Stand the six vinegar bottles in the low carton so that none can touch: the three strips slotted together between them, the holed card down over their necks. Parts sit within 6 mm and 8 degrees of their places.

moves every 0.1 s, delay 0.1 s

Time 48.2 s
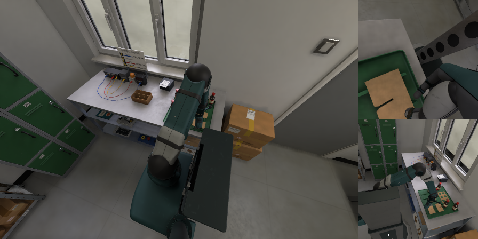C555 R530706383486589544503545411011t515528624i515565625m506543574e512570345 E428554

R500510502500500500500
R501508504
R501505504
R501502504
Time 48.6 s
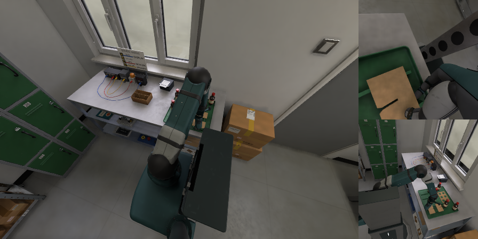C555 R530711385486589544504545411011t515528624i515565625m506543574e513574348 E428554

hold
R501500501
hold
R500500500
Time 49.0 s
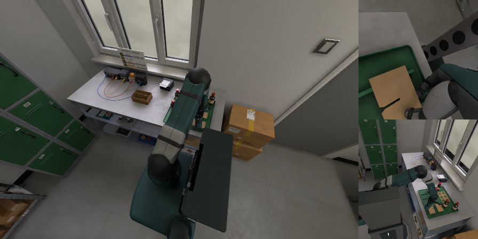C555 R530711386486589544504545411012t515528624i515565625m506543574e514575348 E428554

hold
Rt500504500i500497500
hold
Rt500505500
Rt500505500i500502500
Rt500506499
Rt500507499
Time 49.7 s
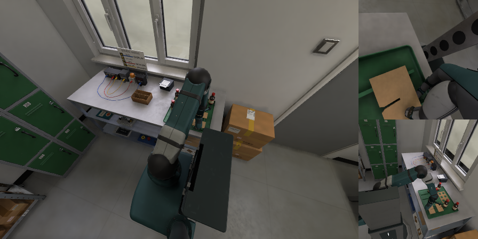C555 R530711386486589544504545411010t515530625i516565625m506543574e513574348 E428554

Rt500507499
Ri500501500
Rt501507499
hold
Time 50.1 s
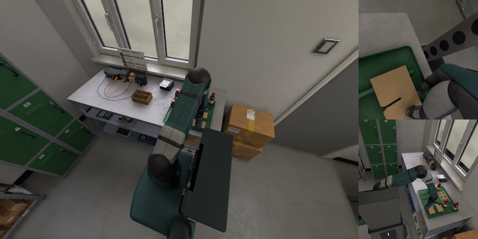C555 R531711386486589544504545411008t514532625i516567625m506543574e514574348 E428554

Rt501507499i500501500
Rt501507499
Rt501508499
Rt501508499
Rt501509499
Rt501510499
Rt502508497i500497499
Rt502513495i500492498m500500497
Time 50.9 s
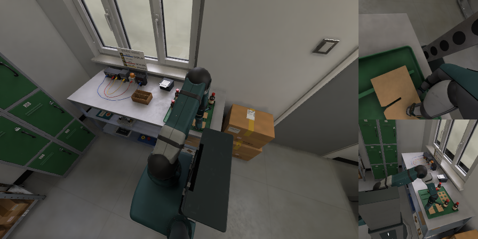C555 R531710386486588545504545411007t514534626i516568625m506543574e514574348 E428554

Rt503518493i501488497
Rm500500497
Ri502489497m500500497
Rm500500497
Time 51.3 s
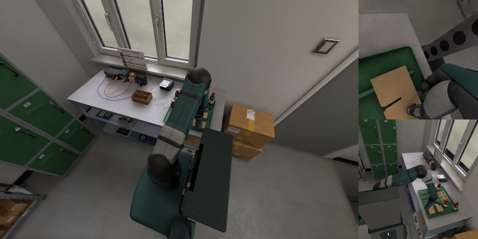C555 R531710386486588545504546411005t513535625i515566625m506543571e514574348 E428554

Rm500500497
Rm500500497
R498502501
R497497503m500500497
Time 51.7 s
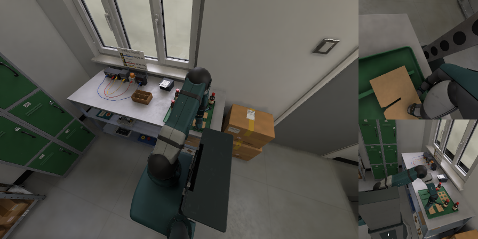C555 R531710386486588545504546411004t513536625i516566625m506544567e514574348 E428554

R496492505499499500500
R496488507m500500497
R497487507499499500500
R498486507499499500500t502507498m500501498
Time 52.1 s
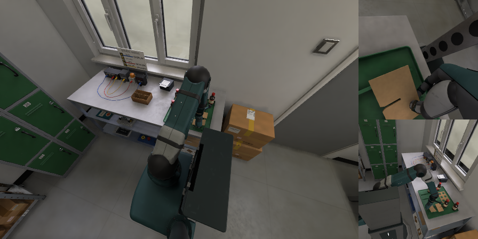C555 R530706387486588544505545411000t514545622i516563624m506544564e512572347 E428554

R498484506
R498481504
R499476502500499500500t501505498
R500471497501497500500t500501500i500498500
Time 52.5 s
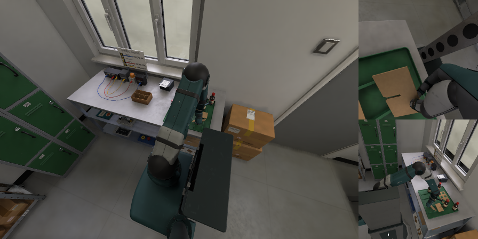C555 R529699389485589544505545411000t515546622i517560623m506545563e510568345 E428554

R498468493502494500500t499498501i499502501
R492472492506484500500m500500501
R486478493510473500500t500501500i500499500
R483483495512467498500t501505498i500497499
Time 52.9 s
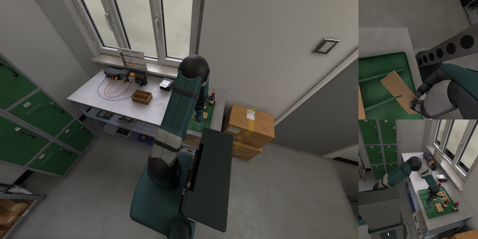C555 R526687387477585547520551416000t515544623i516562624m506545563e507558338 E428554

R482486496512465497500t501506498i500495499
R483488496511467496500t501506498i501494499
R485490497509472496500t501506498i501493498m500501500
R489492498506479497500t501507498i501493498
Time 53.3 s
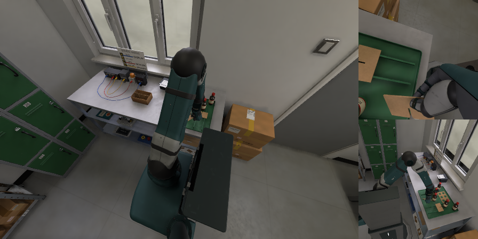C555 R518681385458579545557561445000t515546622i516561624m506545563e502549330 E428554

R493495499504486498500i501492497
R496497499502493499500t501506498i501494498
Rt500502499i500498499
R500500500t500501500i500499500
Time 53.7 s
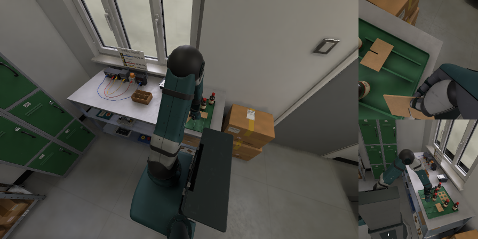C555 R515679384453579540568561460000t515547623i516560624m506545563e500546327 E428554

Rm500499501
Rt500501500
Rm500499502
R498500501501498499500
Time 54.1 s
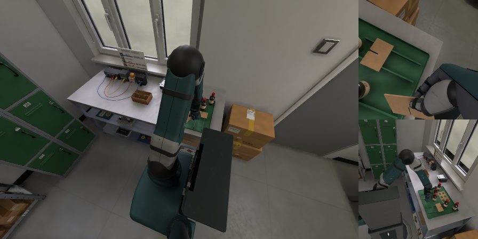C555 R516679384453579540568561459000t515546623i516561624m506544564e500546327 E428554

R496500502502494499500
R492500504503488498500t500502499
R487500505504482497500
R484500507505478495500
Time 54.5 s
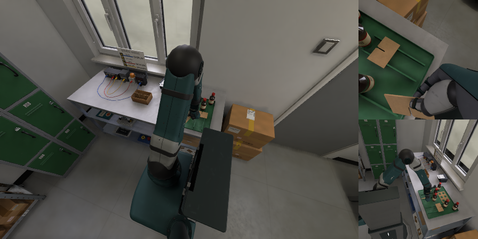C555 R513679386450578537574561470000t515546623i516561624m507544565e499546327 E428554

R482499508505475494500
R480499509506473494500
R479499509506473493500
R479500508506473493500
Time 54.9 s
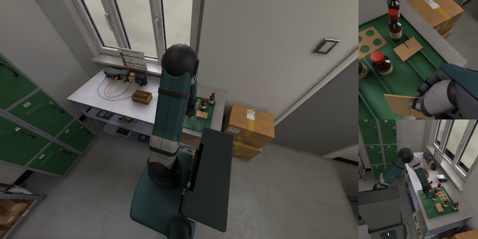C555 R505679388446581523584555505000t515546623i516561624m507544565e496546327 E428554

R479500508505473492500
R478499509505473492500
R478499509506474492500
R478499508506474491500
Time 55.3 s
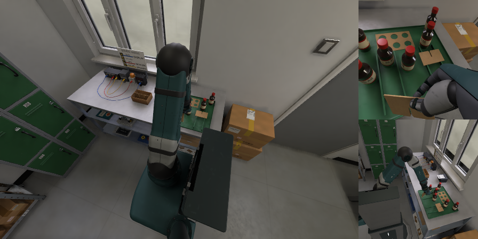C555 R496679392450586507578541546000t515546623i516561624m507544565e491546328 E428554

R478499508506474491500
R478499508506474490500
R477500508506474490500
R476500508506475490500
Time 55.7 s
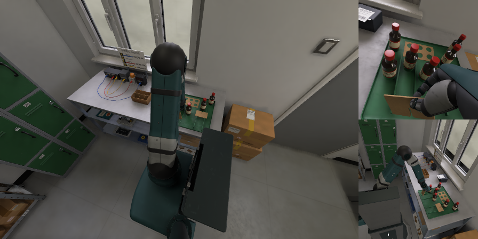C555 R489678394461592498562528573000t515546623i516561624m507544565e488546329 E428554

R477499508506475490500
R477499507506475489500t500501500
R477499507507475488500
R476500508508475488500i500497499
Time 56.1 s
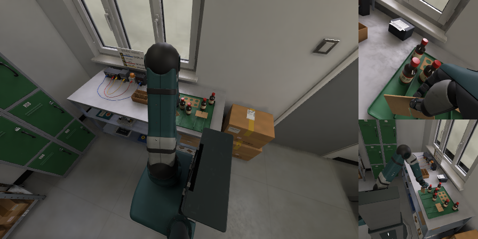C555 R480678397478597495534512593000t515546623i516561624m507544565e484546330 E428554

R477500508508476488500
R478500508508477488500t500503499i501496499
R478501508509477487500t500502499i500498500m500501499
R478501509510477486500t500503499i500497500
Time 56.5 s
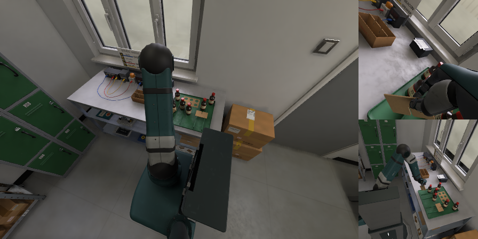C555 R472679401498600502499498600000t515546623i516561624m507544565e479547332 E428554

R478501511511478486500
R479502511511479486500t500504499i501495499
R479502511512479485500t500505498i501494498
R479502511513479485500t501506497i501493497m500500499
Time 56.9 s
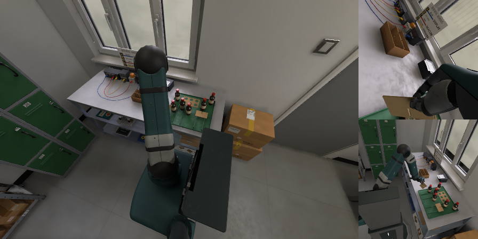C555 R464679406515597520465486593000t514546623i516561625m507545564e475550335 E428554

R479502511513480484500t501507497i501492497
R480503511513481484500t501509497i501492497
R480503511514482484500
R480503511515482483500
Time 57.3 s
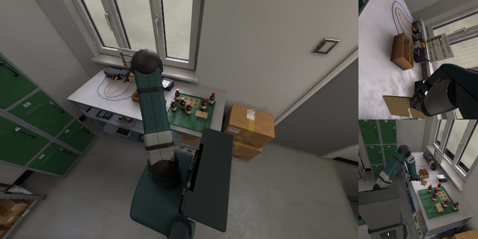C555 R455680413529583548433482572000t514547623i516560624m507545563e468556341 E428554

R480503511515483483500i501491497
R480504511516484482500
R480504511516485482500
R481504512516486482500
